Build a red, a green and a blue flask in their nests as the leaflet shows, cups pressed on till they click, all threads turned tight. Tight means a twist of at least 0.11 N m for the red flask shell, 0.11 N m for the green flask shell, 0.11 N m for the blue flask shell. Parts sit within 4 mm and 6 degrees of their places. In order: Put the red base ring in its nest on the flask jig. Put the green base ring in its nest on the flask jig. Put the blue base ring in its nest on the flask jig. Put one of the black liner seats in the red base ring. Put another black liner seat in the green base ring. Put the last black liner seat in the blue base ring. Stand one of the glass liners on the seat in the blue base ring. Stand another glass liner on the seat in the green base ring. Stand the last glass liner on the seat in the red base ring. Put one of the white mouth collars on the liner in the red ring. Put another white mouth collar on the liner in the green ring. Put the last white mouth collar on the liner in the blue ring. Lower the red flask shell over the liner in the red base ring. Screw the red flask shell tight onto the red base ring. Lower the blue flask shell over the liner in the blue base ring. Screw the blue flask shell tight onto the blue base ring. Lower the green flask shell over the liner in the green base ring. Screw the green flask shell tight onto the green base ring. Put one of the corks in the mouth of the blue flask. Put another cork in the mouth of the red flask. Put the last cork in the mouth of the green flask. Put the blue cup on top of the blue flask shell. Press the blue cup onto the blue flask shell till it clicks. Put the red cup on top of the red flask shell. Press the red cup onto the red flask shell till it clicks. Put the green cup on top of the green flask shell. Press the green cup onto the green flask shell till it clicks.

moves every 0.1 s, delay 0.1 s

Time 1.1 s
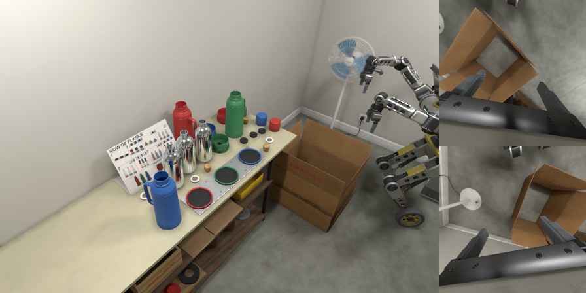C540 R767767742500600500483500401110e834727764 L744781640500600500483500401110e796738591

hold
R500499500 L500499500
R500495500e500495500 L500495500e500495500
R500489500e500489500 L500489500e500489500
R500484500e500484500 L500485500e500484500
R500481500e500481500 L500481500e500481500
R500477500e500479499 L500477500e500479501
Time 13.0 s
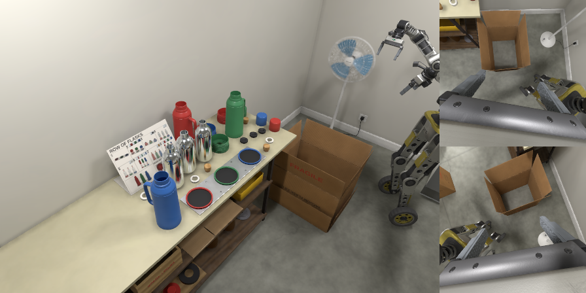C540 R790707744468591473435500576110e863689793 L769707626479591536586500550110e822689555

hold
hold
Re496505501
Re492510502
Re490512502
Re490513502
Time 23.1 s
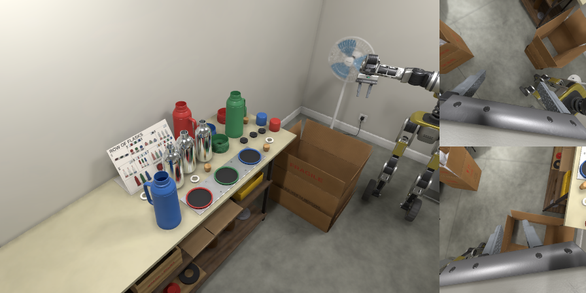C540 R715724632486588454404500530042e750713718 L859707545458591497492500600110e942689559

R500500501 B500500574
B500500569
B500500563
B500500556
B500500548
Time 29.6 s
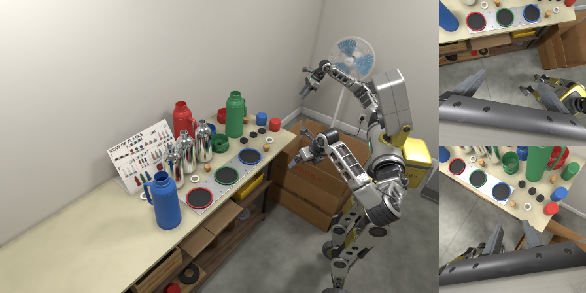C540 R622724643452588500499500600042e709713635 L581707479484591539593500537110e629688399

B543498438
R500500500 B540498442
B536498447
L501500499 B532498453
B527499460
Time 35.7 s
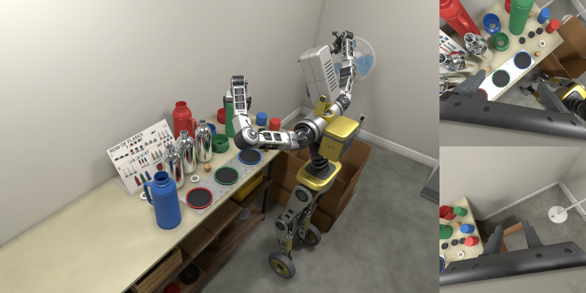C540 R684711759467581547582500558042e696703670 L521707579502591542600500495110e526689493

B500500561
R499500500 B500500567
L500500499 B500500572
B500500576
B500500579
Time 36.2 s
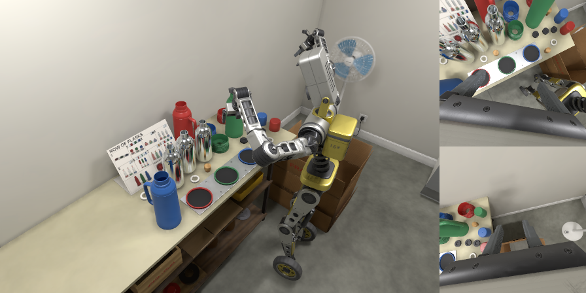C540 R632711764456582538565500576042e667703681 L518707550492591541598500520110e543689469

B500500580
B500500581
R500500500 B500500580
B500500577
B500500573
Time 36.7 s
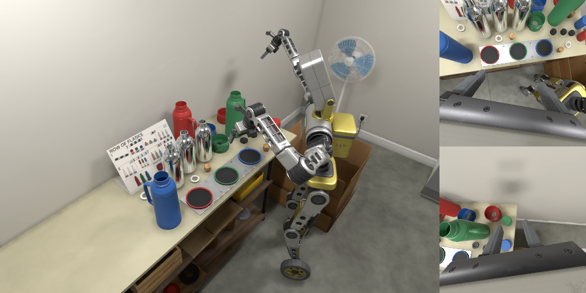C540 R569711753447582523540500592042e628703684 L525707515480591537588500548110e573689445

B500500568
B500500562
B500500555
R501500501 B500500547
B500500538
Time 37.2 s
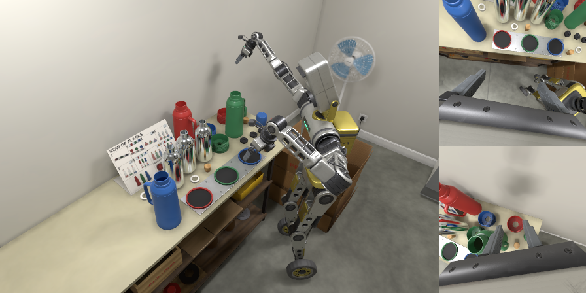C540 R525711732443582510517500599042e596703678 L537707489471591531574500568110e602689433

R501500501 L500500501 B500500528
R501500501 B500500518
B500500509
R502500501 L499500501
hold
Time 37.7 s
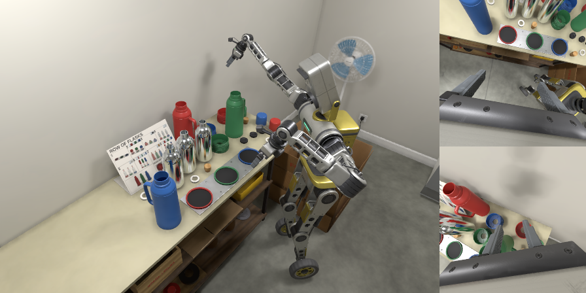C540 R511711723442582505509500600042e584702674 L543707482469591529568500573110e614689430

hold
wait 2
R500502500 L500502500
R500508500e500508500 L500507500e500508500
R500514500e500514500 L500514500e500515500
R500520500e500519500 L500520500e500519500
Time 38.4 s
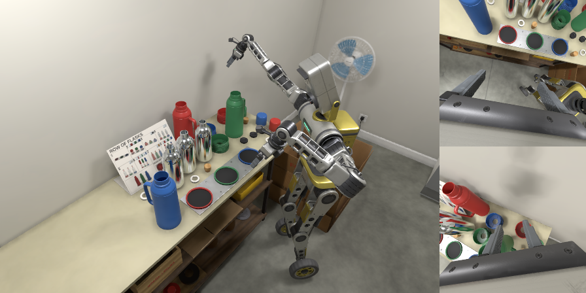C540 R512712723442581505509500600042e585704674 L542709482469591529568500573110e613690430

R500523500e502524502 L500524500e501522499
R500524500e502524502 L500524500e501522499
R500523500e502523501 L500522500e500521500
R500521500e501521500 L500521500e500521500
R500521500e500521500 L500521500e500521500
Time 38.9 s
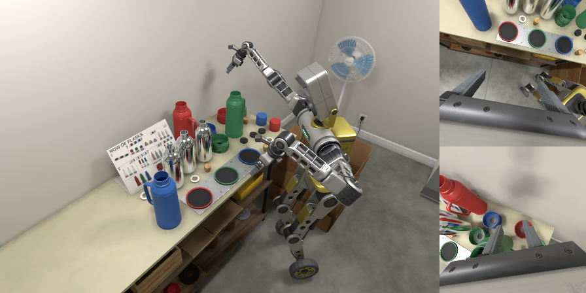C540 R512724723442581505509500600042e586716675 L542721482469591529568500573110e614701430

R500520500e500521500 L500521500e500521500
R500519500e500520500 L500519500e500520500
R500518500e500518500 L500518500e500518500
R500518500e500518500 L500517500e500517500
R500517500e500517500 L500517500e500517500
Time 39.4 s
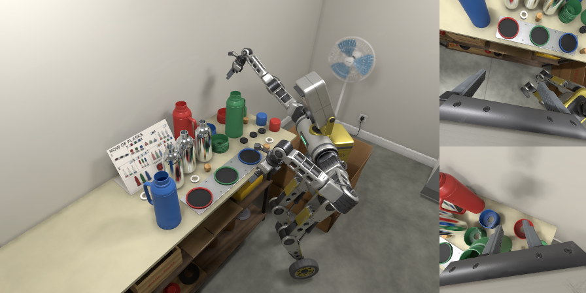C540 R512735723442581505509500600042e586727675 L542732482469591529568500573110e614712430

R501518500e500518500 L500518500e500518500
R500519500e500520500 L500520500e500520500
R500519500e500519500 L500519500e500519500
R500517500e499517499 L500517500e500518501
R500518500e499518499 L500518500e500519501
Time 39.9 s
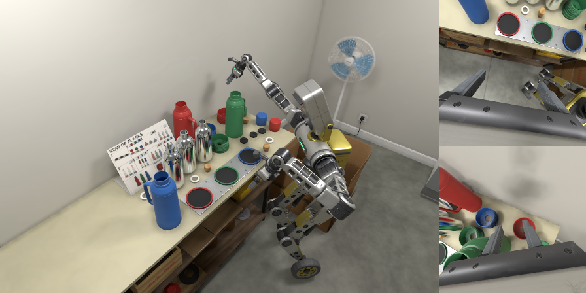C540 R512745723442581505509500600042e586737675 L542742482469591529568500573110e614722430

R500518500e498518498 L500517500e499519501
R500513500e497513498 L500513500e499516501
R500506500e498506498
hold
hold
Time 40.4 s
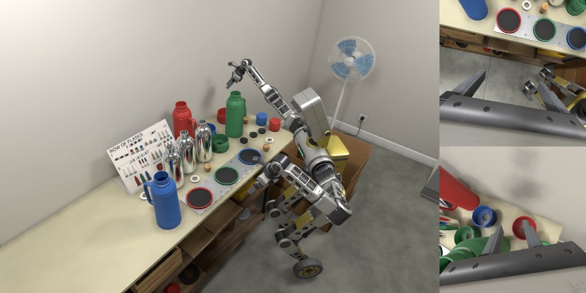C540 R512752723442581505509500600042e585744674 L542749482469591529568500573110e613731430

hold
hold
R503511507500504499500 L500501500
R505523515500508497500
R503535523499510497500
